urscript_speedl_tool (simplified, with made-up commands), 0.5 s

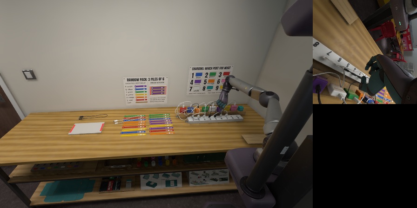R 528 663 1052, -36 89 29, -8 28 -96, 11, tips 17 29 107, 18 66 108, 7 43 74, -10 40 66, -21 39 60. Base. Camera 823, 0 52 85, 100 0 0

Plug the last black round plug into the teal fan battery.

speedl(in_tool([-0.108, -0.035, -0.021, -0.04, 0.07, -1.09]), a=5)
rq_move(226)
set_thumb([0.000, 0.000, 0.000])
set_index([0.000, 0.000, 0.000])
set_middle([0.000, 0.000, 0.000])
set_ring([0.000, 0.000, 0.000])
set_little([0.000, 0.000, 0.000])
set_base([0.000, 0.000, 0.000])
